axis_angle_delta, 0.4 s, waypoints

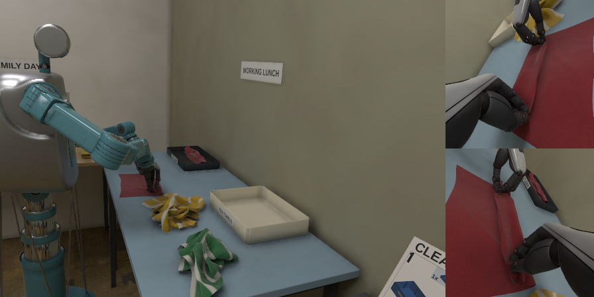R 435 -110 21, 0 0 -100, 71 71 0, 0, tips 13 40 126, 22 51 125, 5 54 126. L 433 107 22, -1 0 -100, -71 71 1, 0, tips 14 -41 123, 21 -52 125, 4 -52 123. Base. Camera 165 -1489 551, 38 89 -24, 92 -38 5

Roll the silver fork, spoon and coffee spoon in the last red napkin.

right position: 0.0 0.0 0.0; gripper: 2.2; thumb: 0.3 -1.2 -0.1; index: -0.2 1.5 0.0; middle: -0.1 1.1 -0.1
left position: 0.0 0.0 0.0; rotation: 0.03 -0.17 -0.99 0.5; gripper: 2.3; thumb: 0.1 1.3 0.2; index: 0.0 -1.3 0.0; middle: 0.0 -1.4 0.2
base: 0.0 0.0 0.0
